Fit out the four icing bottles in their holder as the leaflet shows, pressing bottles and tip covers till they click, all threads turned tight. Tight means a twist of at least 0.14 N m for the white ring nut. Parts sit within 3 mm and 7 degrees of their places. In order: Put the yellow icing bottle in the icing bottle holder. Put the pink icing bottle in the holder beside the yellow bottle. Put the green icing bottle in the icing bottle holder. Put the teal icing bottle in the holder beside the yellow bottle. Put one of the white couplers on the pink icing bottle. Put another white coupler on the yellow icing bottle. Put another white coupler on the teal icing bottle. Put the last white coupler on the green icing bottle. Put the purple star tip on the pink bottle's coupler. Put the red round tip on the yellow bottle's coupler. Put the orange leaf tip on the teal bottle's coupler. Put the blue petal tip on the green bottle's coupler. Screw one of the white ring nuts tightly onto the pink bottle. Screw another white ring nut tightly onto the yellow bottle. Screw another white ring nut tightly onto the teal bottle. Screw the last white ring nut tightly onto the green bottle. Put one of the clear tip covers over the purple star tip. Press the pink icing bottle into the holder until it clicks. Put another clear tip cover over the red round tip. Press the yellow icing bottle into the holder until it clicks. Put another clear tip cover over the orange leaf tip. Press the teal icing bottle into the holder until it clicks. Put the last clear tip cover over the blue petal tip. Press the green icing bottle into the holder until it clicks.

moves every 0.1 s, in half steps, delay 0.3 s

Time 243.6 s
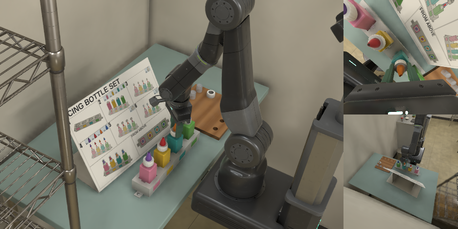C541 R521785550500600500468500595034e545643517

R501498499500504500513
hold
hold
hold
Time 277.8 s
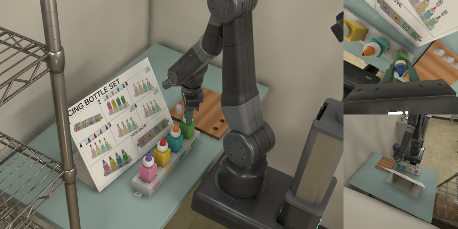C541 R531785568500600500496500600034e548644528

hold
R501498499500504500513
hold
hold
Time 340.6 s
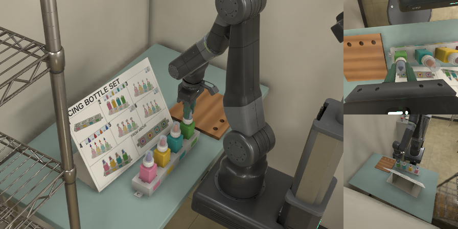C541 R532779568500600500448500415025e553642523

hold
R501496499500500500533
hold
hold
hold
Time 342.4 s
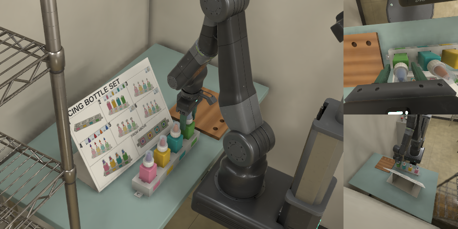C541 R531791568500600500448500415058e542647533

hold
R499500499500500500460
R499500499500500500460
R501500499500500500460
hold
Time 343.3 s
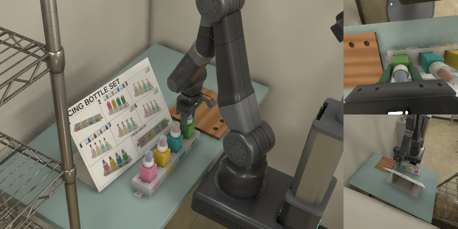C541 R531793568500600500448500415044e541648535

R501486499
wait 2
R499506499
R499510499
R500512500
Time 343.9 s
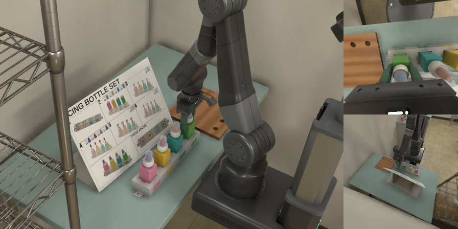C541 R532791568500600500448500415044e542647533

R501512499
R501514499
R501516499
hold
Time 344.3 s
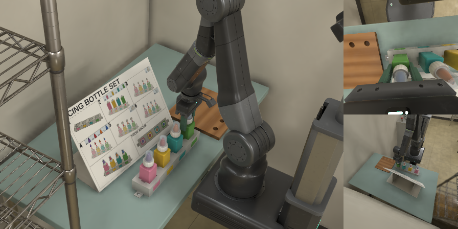C541 R531793568500600500448500415044e541648535

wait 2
R501510499
R501504499
R501500499
R501496499
R501494499
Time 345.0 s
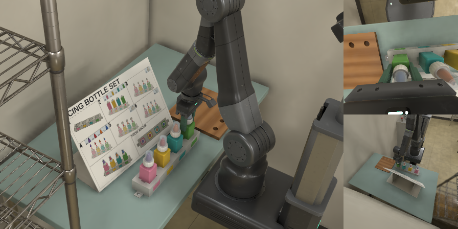C541 R531793568500600500447500415044e541648535

hold
hold
R501494499500500500514
hold
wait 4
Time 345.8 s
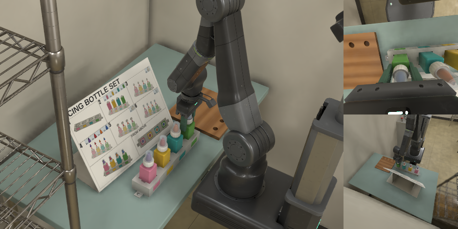C541 R531793568500600500447500415044e541648535

hold
hold
R499476499
R499446499
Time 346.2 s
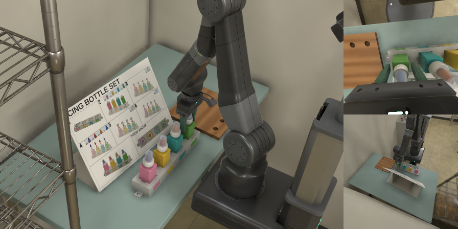C541 R532792568500600500447500415058e542648534

R501414499
R503394497500500500532
R504388496
R509394492
R513408491
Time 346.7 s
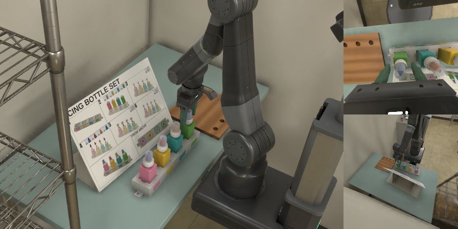C541 R531778568500600500447500415058e556641520

R518422490
R516446491
R512466492
hold
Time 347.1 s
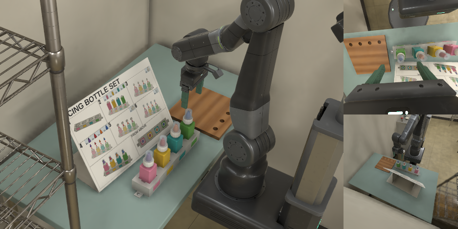C541 R534757566499600500447500415090e571638504

R501496499
hold
hold
hold
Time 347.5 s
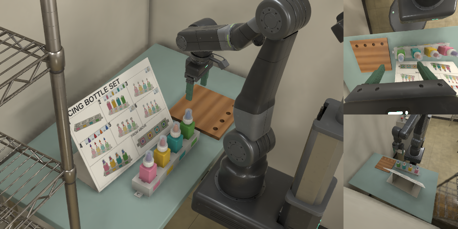C541 R536751565500600500447500415090e575638500

hold
hold
hold
hold
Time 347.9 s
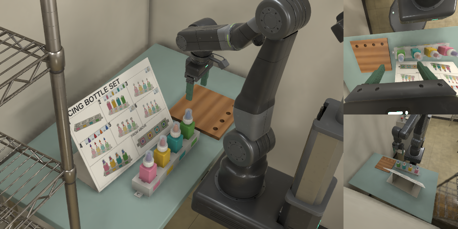C541 R536751565500600500447500415090e575638500

hold
hold
hold
hold
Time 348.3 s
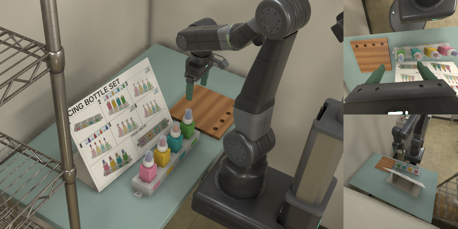C541 R536751565500600500447500415090e575638500

done
